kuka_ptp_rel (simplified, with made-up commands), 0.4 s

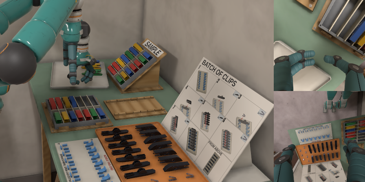R joints 130 88 -61 114 125 -112 -25, 382 -255 1112, 0 0 -100, 0 100 0, 126, tips 0 -75 146, 12 74 147, -12 74 147. L joints 125 83 -104 118 -80 71 -88, 452 257 856, -1 0 -100, -82 -58 1, 20, tips 0 19 129, 12 -18 131, -12 -18 131. Torso joints 388. Base. Camera 313 -1398 1545, 21 89 -40, 98 -20 5

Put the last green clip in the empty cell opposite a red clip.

L: PTP_REL {A1 -3.35, A2 6.37, A3 0.33, A4 -10.82, A5 2.02, A6 1.66, A7 2.18}
L: GRIP(20.2)
